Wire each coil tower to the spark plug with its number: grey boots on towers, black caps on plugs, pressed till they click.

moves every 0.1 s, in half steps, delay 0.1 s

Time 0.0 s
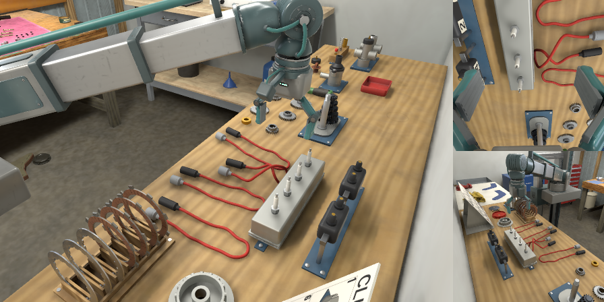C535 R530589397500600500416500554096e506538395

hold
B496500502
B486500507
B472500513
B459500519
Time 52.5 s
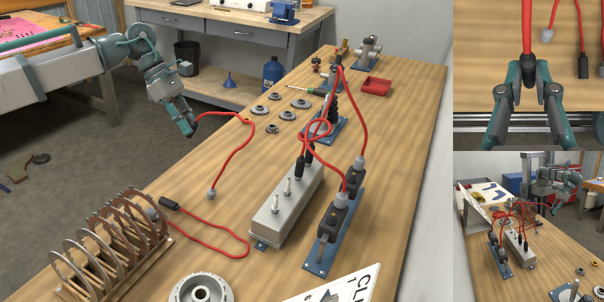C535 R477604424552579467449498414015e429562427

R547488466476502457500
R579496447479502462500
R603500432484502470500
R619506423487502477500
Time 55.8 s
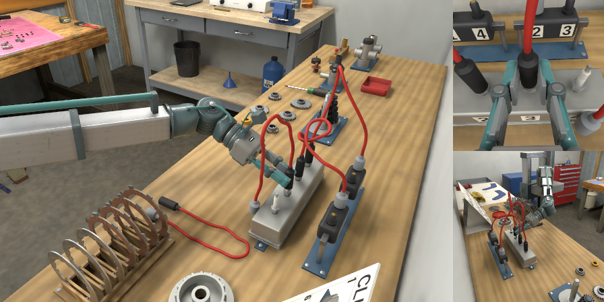C535 R534619394578538451447500415019e467595411

hold
hold
R499526502
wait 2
R499512502
R499500502
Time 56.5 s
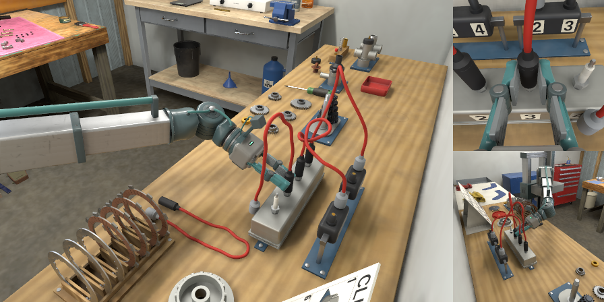C535 R534621394578538451447500415020e467597411

R499498502
hold
hold
hold
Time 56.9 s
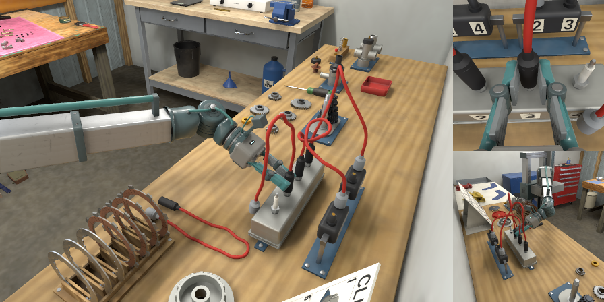C535 R534621394577541451447500415020e467595411

hold
hold
hold
R499500502500500500513
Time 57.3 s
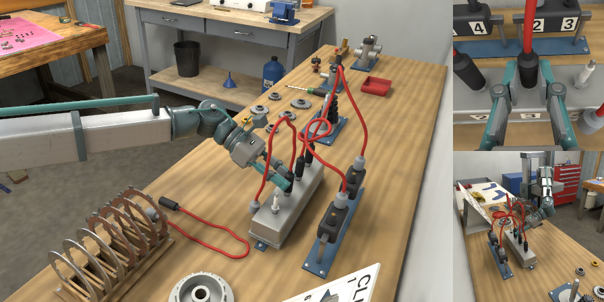C535 R534621394577541451447500415020e467595411

hold
hold
hold
hold
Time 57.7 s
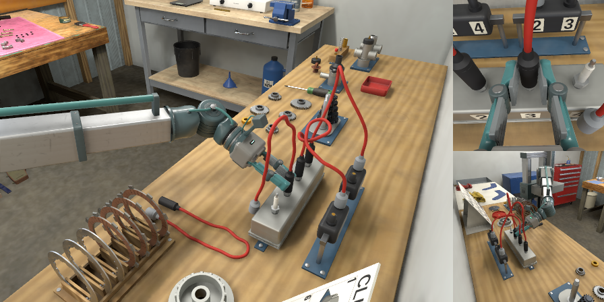C535 R534621394577541451447500415030e467595411

hold
R496500502
R483492511
R462486518502500501500
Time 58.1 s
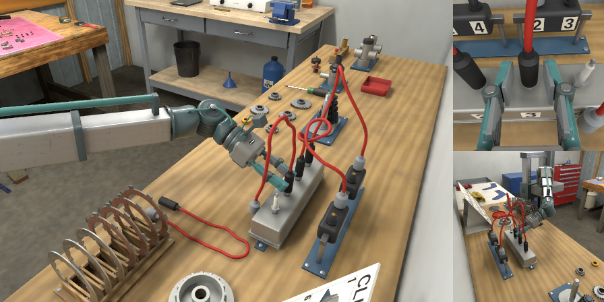C535 R533621395577541451447500415033e467595411

R433488511509500508503
R408498497516502516504
R394514475523502523500
R393522462527502525500
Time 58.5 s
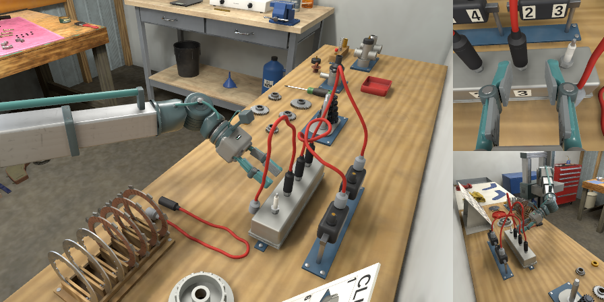C535 R523620395575547453446502416037e460592411

R408524461525502524500
R429520470519502518500
R457514481512500511500
R479508491506500506500
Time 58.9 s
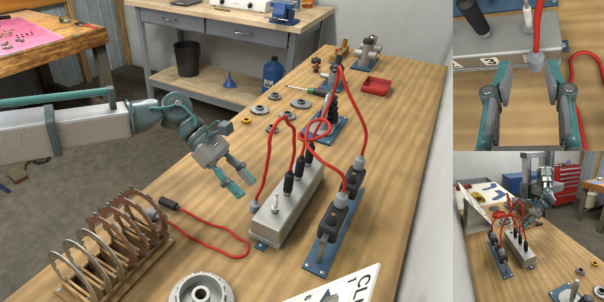C535 R508623389568561460445506417037e447587401

hold
hold
hold
R512510493
R523522487
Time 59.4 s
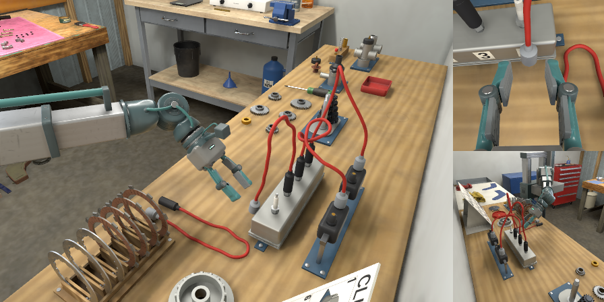C535 R507624389567563460445506417037e447587401

R532530481498500499500
R536534478
R529528481
R523520487
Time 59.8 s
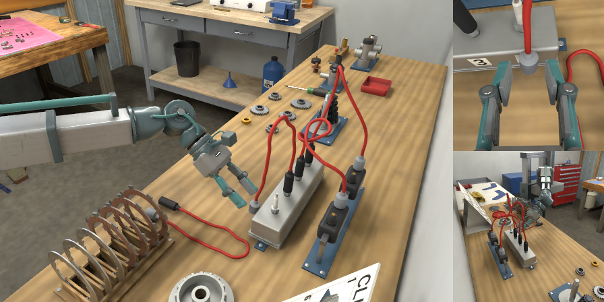C535 R512628387567562460445506417037e451590399

R514512493
R508506496
hold
R500502500500500500463
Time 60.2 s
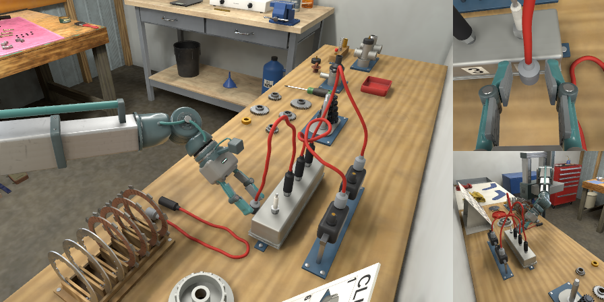C535 R515630385568562460445506417037e454593398

hold
hold
R500500500
hold
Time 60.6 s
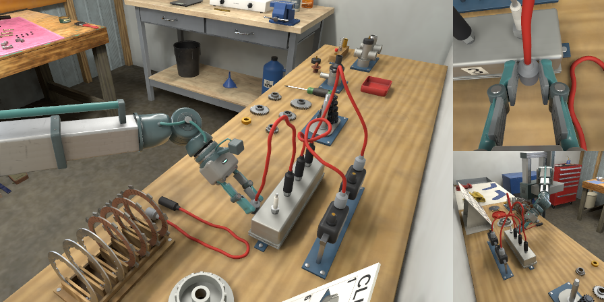C535 R515630385568562460445506417021e453593398

hold
hold
hold
R497480501498500499500
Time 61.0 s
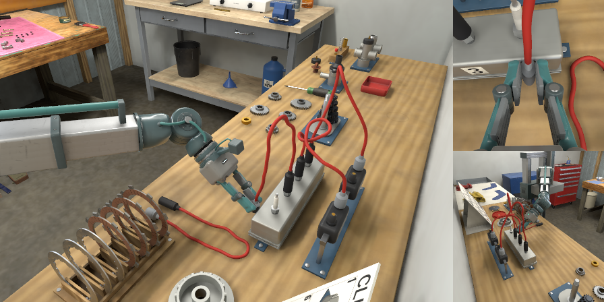C535 R515630385568562460445506417015e453593398

R497456501497500498500
R503426499492500494500
R513404494487498491500
R536396486483498489500
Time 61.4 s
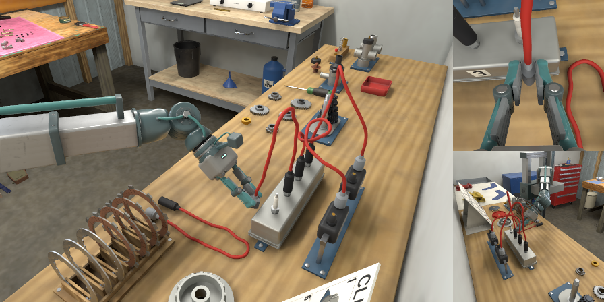C535 R515623385568560459445505416015e453586398

R559404472483498489500
R582428456488498489500
R597456444491498492500
R605480436
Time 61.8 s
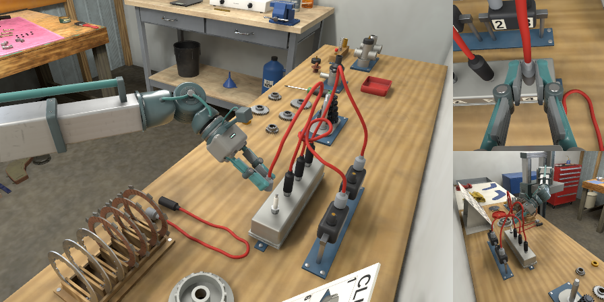C535 R522610381572553455446501416015e458579397

R608492432
R605498433497500498500
R596502439
R578504448
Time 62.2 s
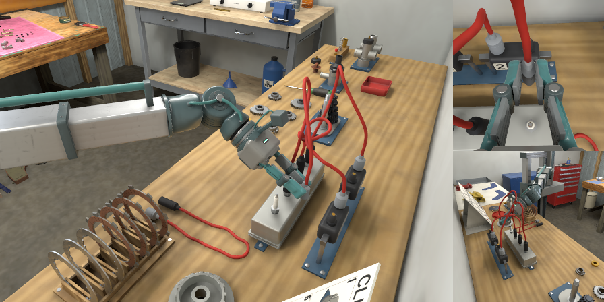C535 R541607370573551454447500415015e477579387

R558504464
R534502477
hold
hold
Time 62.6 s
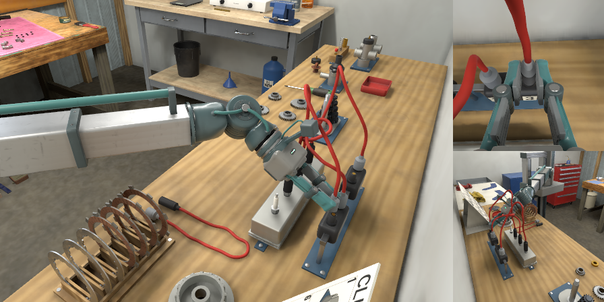C535 R550608364573550454447500415016e484579384

hold
hold
hold
R500510500
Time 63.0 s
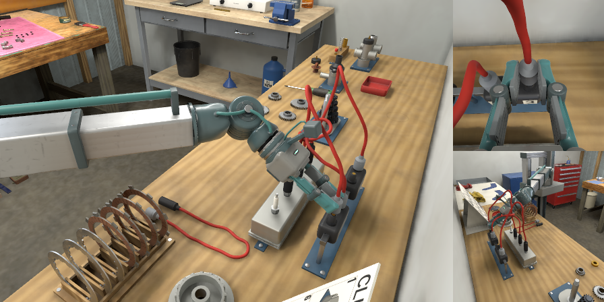C535 R550608364573550454447500415020e484579384

R500520500
R500528500
R502530501
R500530500
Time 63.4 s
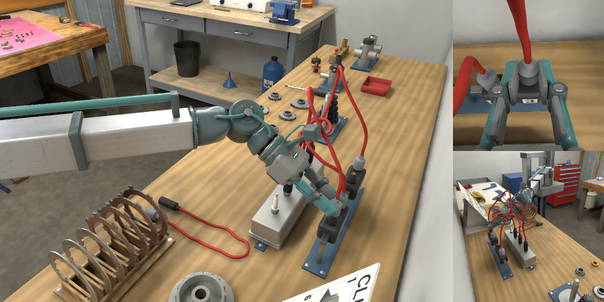C535 R550610364573550454447500415022e484581384

R500530500
R500530500
R500534500502500501500
R500532500
